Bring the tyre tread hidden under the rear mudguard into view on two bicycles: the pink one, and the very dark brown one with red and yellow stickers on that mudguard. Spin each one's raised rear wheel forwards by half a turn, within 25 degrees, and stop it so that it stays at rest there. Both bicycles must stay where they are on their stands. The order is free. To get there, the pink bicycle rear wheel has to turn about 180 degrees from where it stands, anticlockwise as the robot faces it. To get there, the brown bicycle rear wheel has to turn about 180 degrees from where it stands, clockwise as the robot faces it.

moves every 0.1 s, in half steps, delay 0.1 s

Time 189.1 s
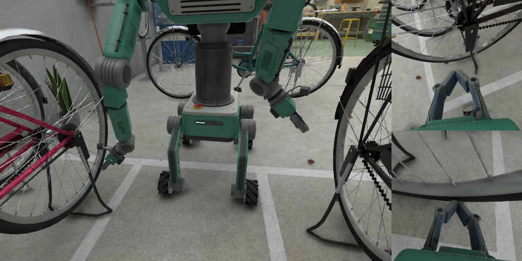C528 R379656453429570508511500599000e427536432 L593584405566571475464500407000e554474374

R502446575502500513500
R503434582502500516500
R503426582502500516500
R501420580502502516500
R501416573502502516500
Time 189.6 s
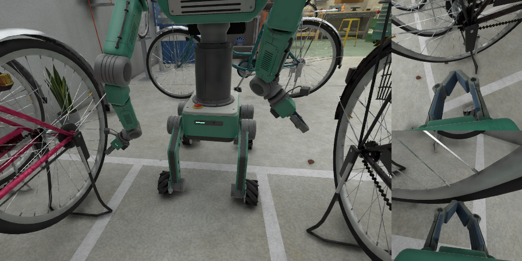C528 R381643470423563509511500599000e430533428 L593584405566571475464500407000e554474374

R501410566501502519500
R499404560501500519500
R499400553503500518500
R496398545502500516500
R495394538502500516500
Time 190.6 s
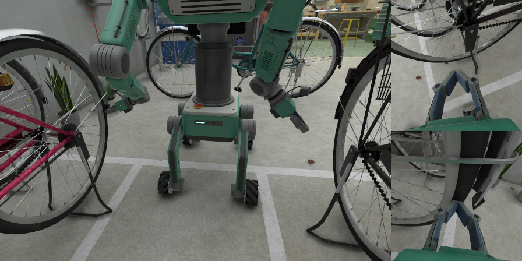C528 R383594492409540511512500599000e432523417 L593584405566571475464500407000e554474374

R494476502
hold
hold
R494498502
R500498500
R512498499
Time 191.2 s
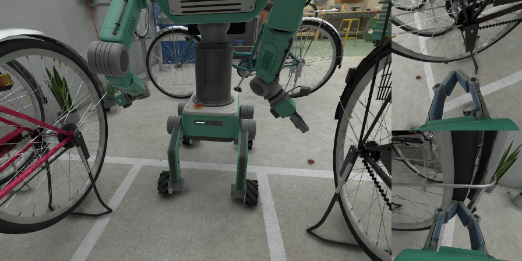C528 R383590493408538511512500599000e433522417 L593584405566571475464500407000e554474374

R526510491499498498500
R531534475498498494500
R526558461497500490500
R515574449498500487500
R509582447498500484500
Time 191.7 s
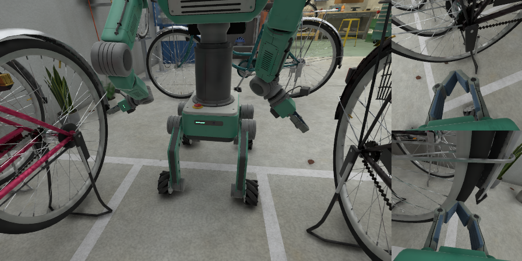C528 R389601486410543510512500599000e435522416 L593584405566571475464500407000e554474374

R503586446498500484500
R499586447497500485500
R494586447497500485500e494510509
R494584447498500484500
R496584446498500484500
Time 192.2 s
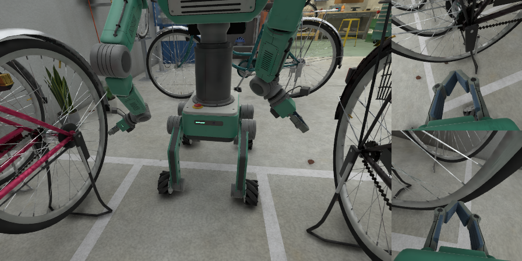C528 R388623472417554510512501599000e434525418 L593584405566571475464500407000e554474374

R496584446498500484500
R494584447498500484500
R492584449497500482500
R489584447495498484500
R479578451497498485500
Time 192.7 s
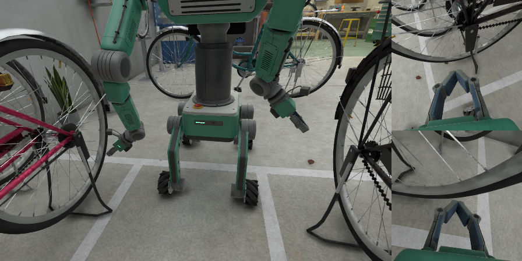C528 R387644459424564509512500599000e430529424 L593584405566571475464500407000e554474374

R471570459498500487500
R466552470499500488500
R469526488
R476504498
R488496501
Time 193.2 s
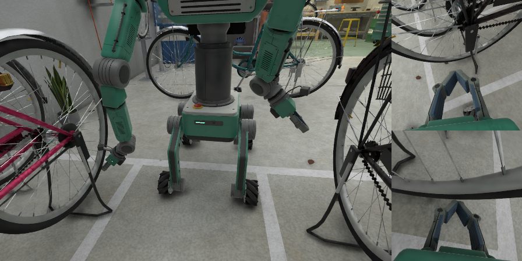C528 R379658452430571508512500599000e425536434 L593584405566571475464500407000e554474374

hold
hold
R496490508
R498482524500500503500
R499468543500500507500
R500456562500500510500
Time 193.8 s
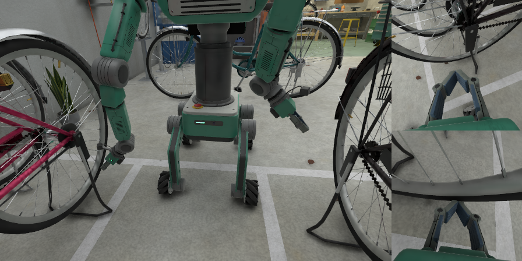C528 R379656454430571508512500599000e425535432 L593584405566571475464500407000e554474374

R501444573501500514500
R503432582502500516500
R501422580502500516500
R500416579502500516500
R500412572501500519500
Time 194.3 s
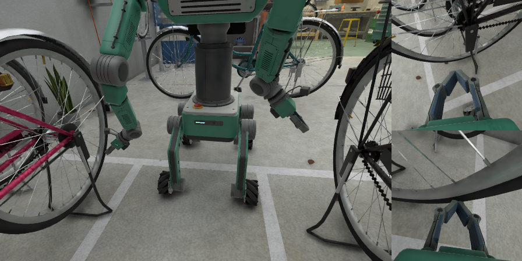C528 R381643471423563509511500599000e426533429 L593584405566571475464500407000e554474374

R498408566501500519500
R498404558502500516500
R498400551502500516500
R497396544501500519500
R495394538501500519500
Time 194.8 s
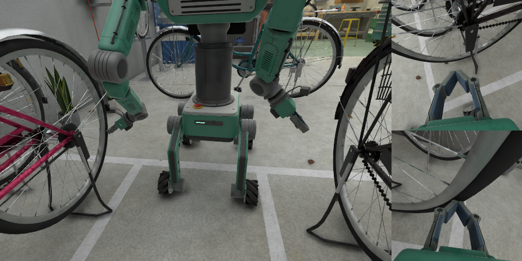C528 R383620486415552509511500599000e427529424 L593584405566571475464500407000e554474374

R495394531500502517500
R494398522502500516500
R493412515501500514500
R493430507501500512500
R494452505500500507500
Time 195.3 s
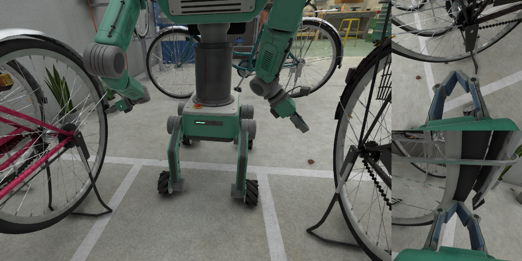C528 R383595492409540510511500599000e428524419 L593584405566571475464500407000e554474374

R494474502
hold
hold
R507496500
R521500495
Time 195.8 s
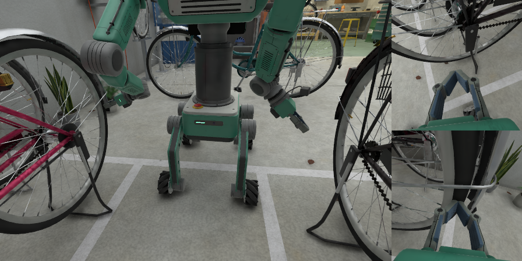C528 R384589493408538511511500599000e428522417 L593584405566571475464500407000e554474374

R530524481498500497500
R530548466497500492500
R520570453499500488500
R511580447499500486500
R503586446498500484500
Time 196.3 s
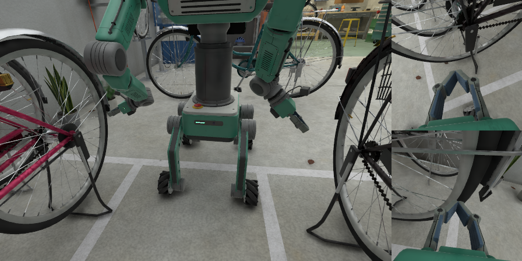C528 R389603484411544510511500599000e430522417 L593584405566571475464500407000e554474374

R499586447497500485500
R497584448497500485500
R496584446498500484500
R494584447498500484500
R494586447498500484500
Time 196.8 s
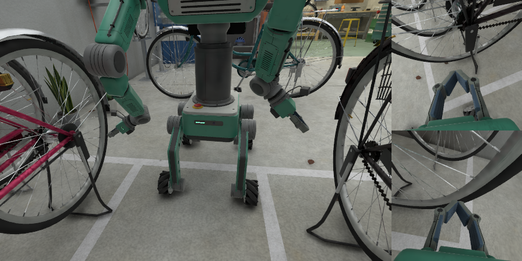C528 R388624471417554510512500599000e429524419 L593584405566571475464500407000e554474374

R497584448497500482500e498520521
R496584446497500482500
R490584448498500484500
R482582451497500485500
R474574454497498485500
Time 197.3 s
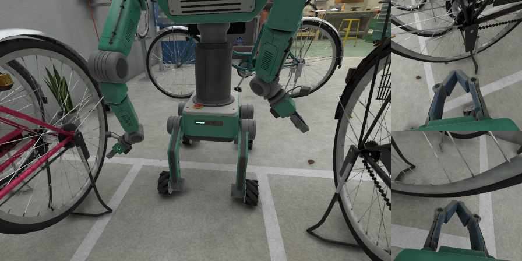C528 R386646458424565509512500599000e427530425 L593584405566571475464500407000e554474374

R469562463498498487500
R466536480
R471512494
R483496500
hold
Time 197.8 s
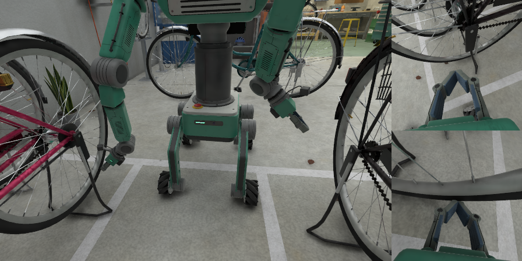C528 R379658451429570508512500599000e423536435 L593584405566571475464500407000e554474374

hold
R496494505
R497486517
R499476536500500503500
R501462556500502507500
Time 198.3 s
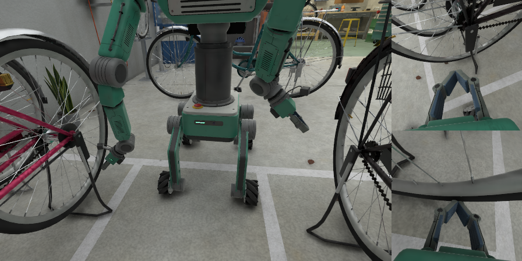C528 R379656453430571508511500599000e423535434 L593584405566571475464500407000e554474374

R502450570501502512500
R501436580502500516500
R503428582502500516500
R501420580501500519500
R501414576501500519500
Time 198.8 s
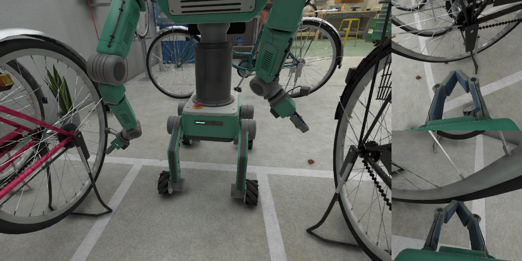C528 R381640473422562509512500599000e423532429 L593584405566571475464500407000e554474374

R500410569502500516500
R499406563502502516500
R497402554500500517500
R498396548501500519500
R498394541503500518500
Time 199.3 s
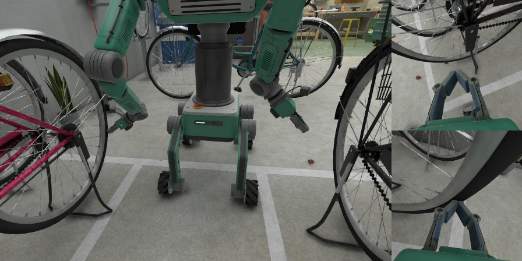C528 R383620486415552509511501599000e424529426 L593584405566571475464500407000e554474374

R496392532503500518500
R495398524502500516500
R493404515501500514500
R493422510499500513500
R494442505500500510500
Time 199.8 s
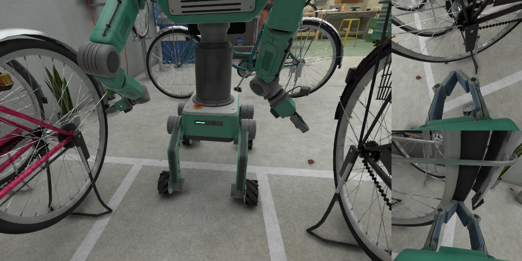C528 R383594493409540511512500599000e423522420 L593584405566571475464500407000e554474374

R492466503
hold
hold
hold
R507496500
R523496498498500501540
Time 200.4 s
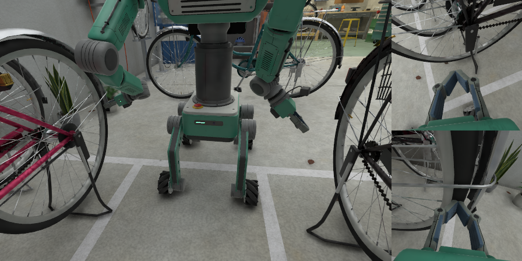C528 R383590493408538511512500599000e423521418 L593584405566571475464500407000e554474374

R545496494498500501540
R559494489500498500540
R571490478500496497540
R575482463500494493540
R567472446501488487540
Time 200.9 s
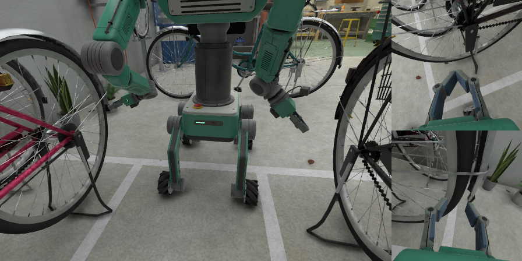C528 R397589489408539510510500599047e431520415 L593584405566571475464500407000e554474374

R555464433499482481540
R546460427499480478535
R541460423499482478500
R541460423499482478500
R539460427500482480500
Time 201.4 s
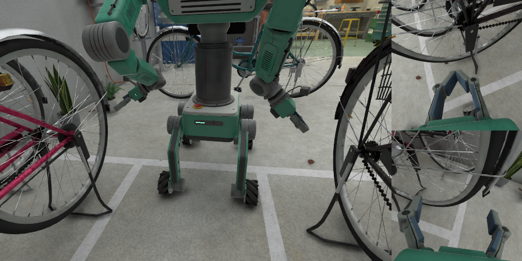C528 R410580471416554497496500600116e440503403 L593584405566571475464500407000e554474374

R531466441500484483500
R523474456501488487500
R512486476500494493500
hold
hold
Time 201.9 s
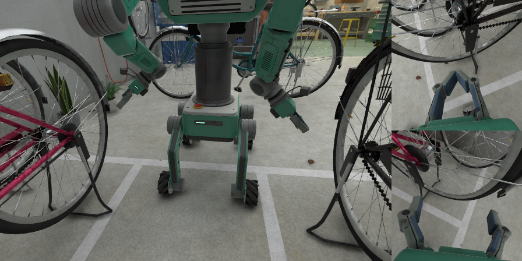C528 R416574460424564489486500599116e442491399 L593584405566571475464500407000e554474374

hold
hold
hold
R500500503
hold
hold
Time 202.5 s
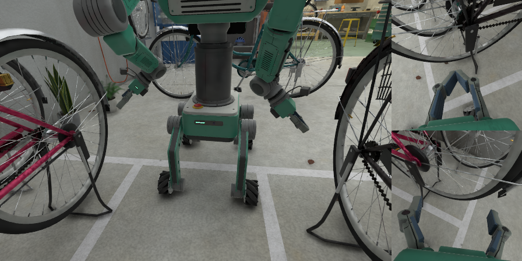C528 R416574460424564489486501599116e442491399 L593584405566571475464500407000e554474374

hold
L500500500
L503508500500498500500
L504524499500496500500
L507544500501494502500
L510564497501492502500
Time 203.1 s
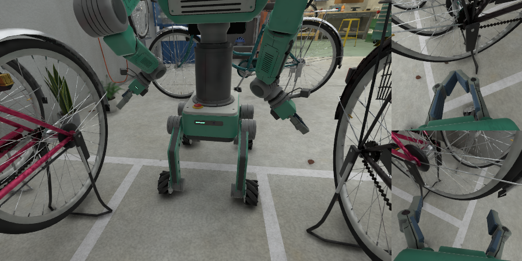C528 R416574460424564489486501599116e442492399 L593586404566571476465500406000e555476374

L518580497501490502500
L528594497500488503500
L537604500500488503500e532588517
L548612502501488502500e535594524
L555616505501490502500e539598531
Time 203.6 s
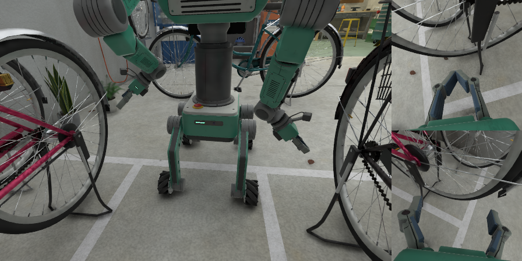C528 R416574460424564489486501599116e442492399 L600611404568572483475501403000e563499377

L566614506498492501500e547600538
L574610510498496501500e548598546
L581602513497498500500e548592552
L581592516e548586556
L578580515e547576558
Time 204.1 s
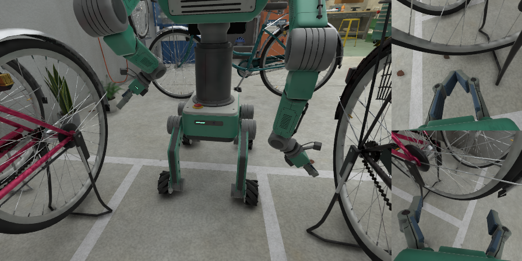C528 R416574460424564489486501599116e442492399 L617638406569571487481500402000e573519387

L573566516500504500500e543564556
L566556516500506500500e539556553
L555544515500506500500e532546548
L543532511e525532538
L530520511498504501500
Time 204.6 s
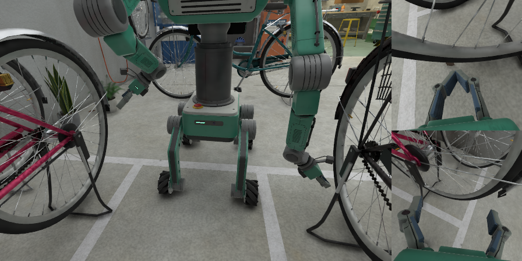C528 R416574460424564489486500599116e442492399 L635655410569570484478500402000e583535401

L519510506
hold
L500498500
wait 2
L500496500
L502496499
L506494498502500499500
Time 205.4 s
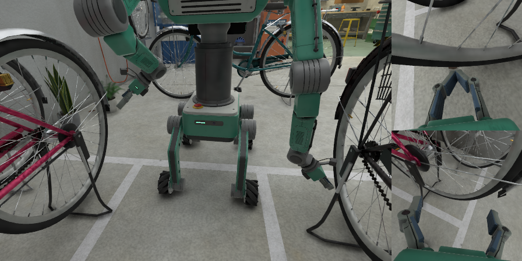C528 R416574460424564489486500599116e442492399 L639659411569571483476500403000e586539405

L506494498
L506494498
L509496499
L510496497
L510496497
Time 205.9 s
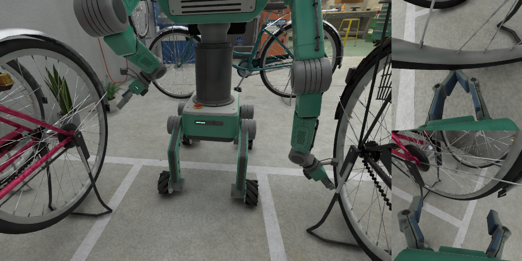C528 R416574460424564489486500599116e442492399 L641658410569571483476501403000e587538405

L512496496
L500496500
hold
hold
hold
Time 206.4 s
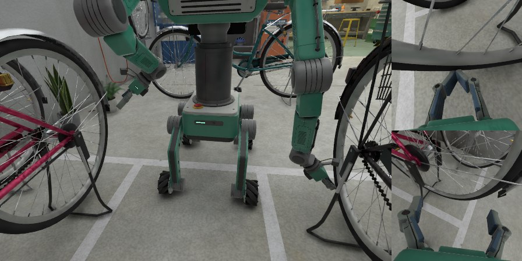C528 R416574460424564489486500599116e442492399 L641658410569571483476500403000e587538404

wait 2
L502496503
L509488516
L516478533499500498500
L523464552498500494500
L527452564496500488500
L528440573495500486500
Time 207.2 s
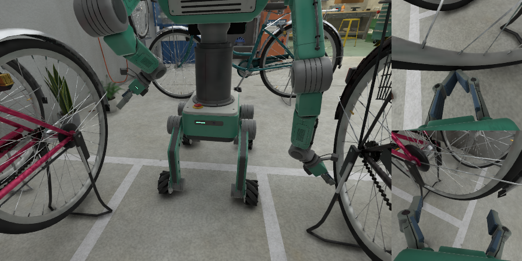C528 R416574460424564489486500599116e442492399 L642655416570570483476500403000e586537403

L530430575495500484500
L528422573495498484500
L528416569495498484500
L527412562495500484500
L524408557495500484500
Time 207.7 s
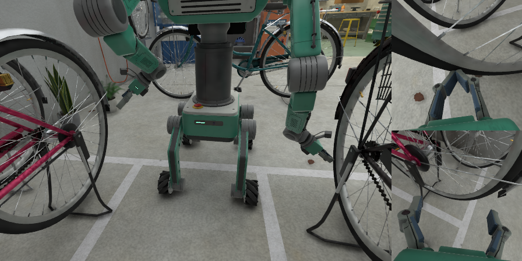C528 R416574460424564489486501599116e442492399 L647637434578560481476500403000e582536402

L522404551495500484500
L522402544495500484500
L519398536495500484500
L518396529495500484500
L515400521494498485500
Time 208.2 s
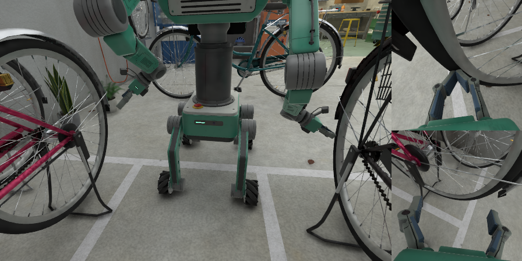C528 R416574460424564489486501599116e442492399 L650613447585548479476501403000e578533399

L512408513495498486500
L512424506496500488500
L510444503
L510468500496500495500
L509486499498500497500
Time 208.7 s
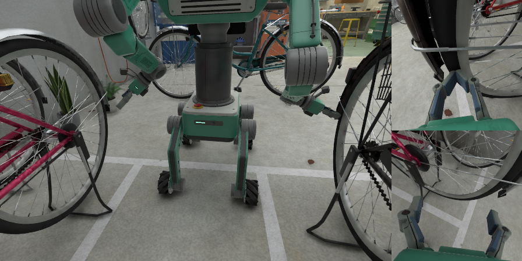C528 R416574460424564489486501599116e442492399 L651593450589539478476501403000e576529394

hold
hold
L496498501
L482502503500500500500
L465526493501500504500
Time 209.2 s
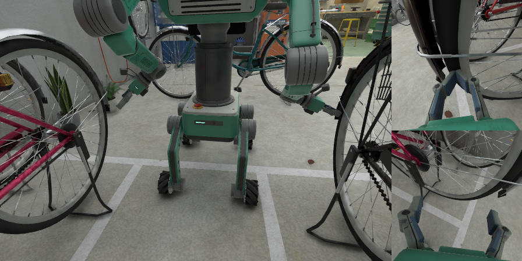C528 R416574460424564489486501599116e442492399 L650591450590538478476500403000e575528394

L459550478501500509500
L464570464501500512500
L473578456502500513500
L479584451503500515500
L484586450505500516500
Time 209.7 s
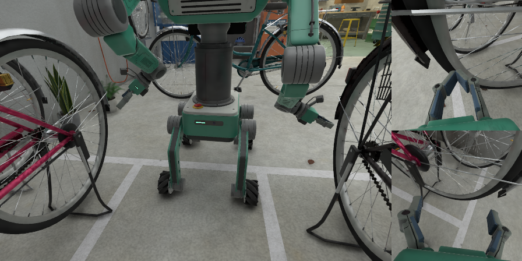C528 R416574460424564489486501599116e442492399 L642607442587545479476500403000e574527394

L485584452505500516500e508504501
L485584449503500515500e509508506
L485584449503500515500e513510508
L485584449505500516500
L485584449505500516500
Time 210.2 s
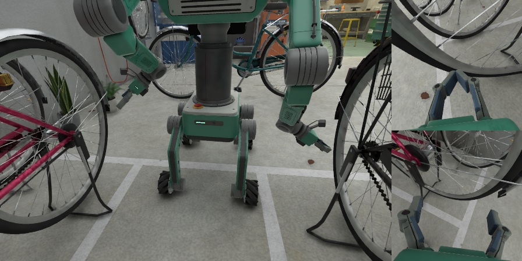C528 R416574460424564489486501599116e442492399 L639630429580557481476500403000e577530395

L488584449503500515500
L492584449502500516500
L499580447502500516500
L507574448503500515500
L517562455504500512500
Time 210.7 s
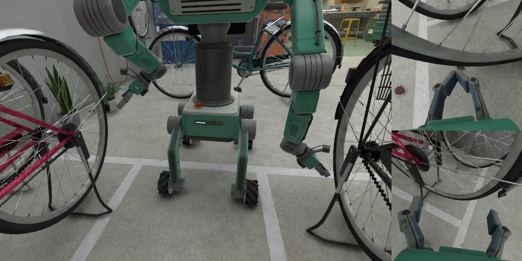C528 R416574460424564489486501599116e442492399 L637650417573566482477500403000e583535400

L524534472501502509500
L525510484
L516498495
hold
hold
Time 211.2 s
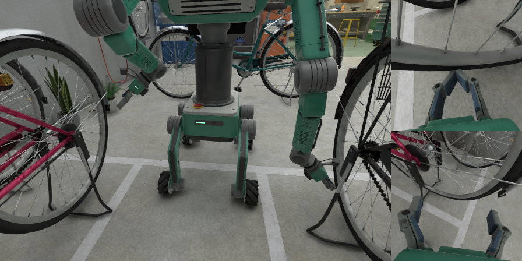C528 R416574460424564489486500599116e442492399 L641659410569571483476500403000e590538404

L507494503
L512488516499498498500
L516476533499498496500
L521462554499498491500
L525450566496500488500
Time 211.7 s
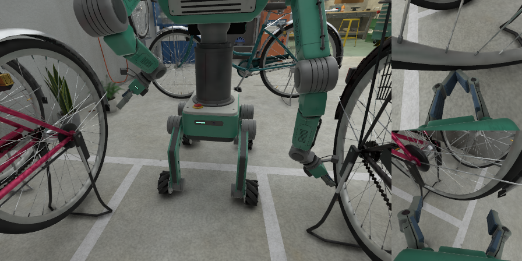C528 R416574460424564489486500599116e442492399 L642655416570569484477500403000e589537403

L528438573495500486500
L529428578495500484500
L530420575495500484500
L528416569495500484500
L527412562495500484500
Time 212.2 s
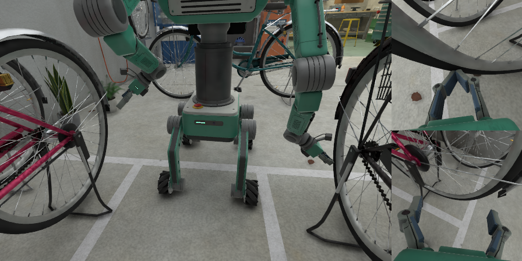C528 R416574460424564489486501599116e442492399 L647639433577561481476500403000e586536401

L524406557494498482500
L522402551494498482500
L520400545495500484500
L517396537495500484500
L517394530495500484500
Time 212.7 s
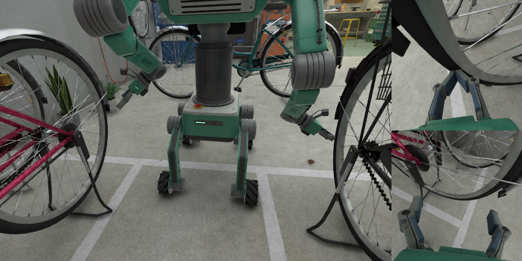C528 R416574460424564489486501599116e442492399 L650616446585549480476501403000e583533398

L514398519494500485500
L512406513495500486500
L510422507496500488500
L510440503497500490500
L507468500
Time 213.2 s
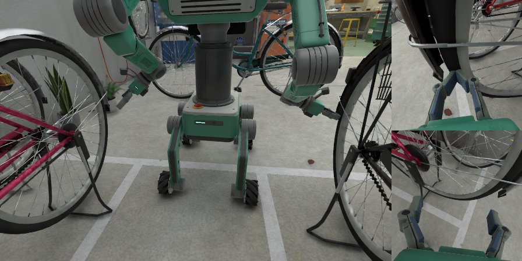C528 R416574460424564489486501599116e442492399 L651594450590539479477501403000e582528394

L507484500
L507496500497500500500
hold
L504496499
L494496502
L481500504
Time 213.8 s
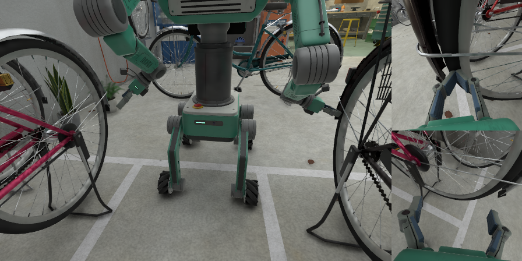C528 R416574460424564489486501599116e442492399 L651591450590537479477500403000e581528393

L465522493501500504500
L461546477501500509500
L463568463501500512500
L471580457502500513500
L479584451503500515500
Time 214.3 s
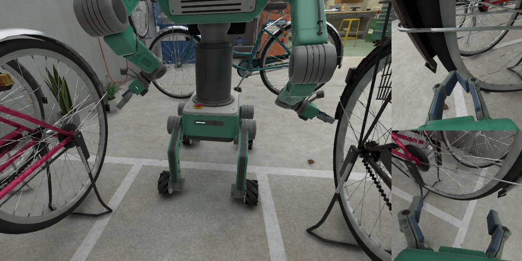C528 R416574460424564489486500599116e442492399 L644600446588542479477500403000e578527392

L484584450503500515500
L485584449503502515500
L485584449505502516500
L485584449505500516500
L485584449503500518500e508512511
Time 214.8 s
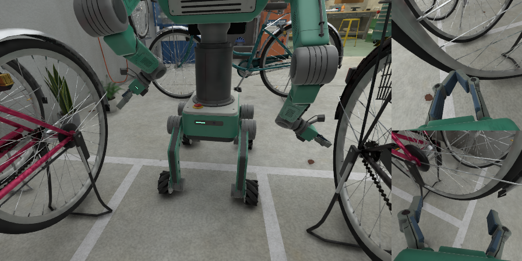C528 R416574460424564489486500599116e442492399 L640622433582553480476500403000e581528393

L486584451502500516500
L486582451503500515500
L491582447503500515500
L497582445503500518500
L508574450502500516500
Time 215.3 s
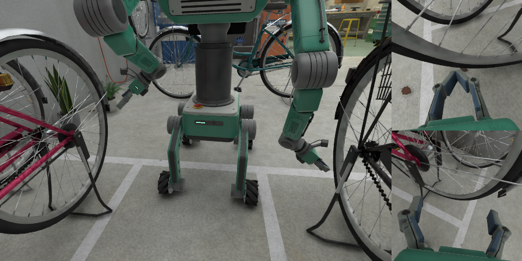C528 R416574460424564489486500599116e442492399 L636645420575564482477500403000e584533398

L520560456502502513500
L523536471
L525510484
L514498495
L507496500
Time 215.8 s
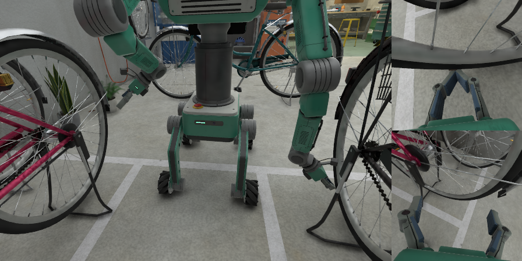C528 R416574460424564489486500599116e442492399 L641658410569570483476499403000e592538404

hold
hold
L509490509
L512482523500500497500
L519470543501500494500
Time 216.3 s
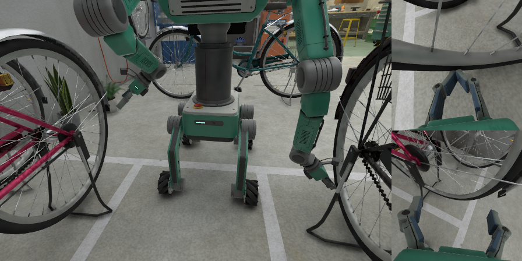C528 R416574460424564489486500599116e442492399 L641657412569570483476500403000e592537403

L525456558499500491500
L529444571498498487500
L529434578495500484500
L530426575495500484500
L528418573495500484500
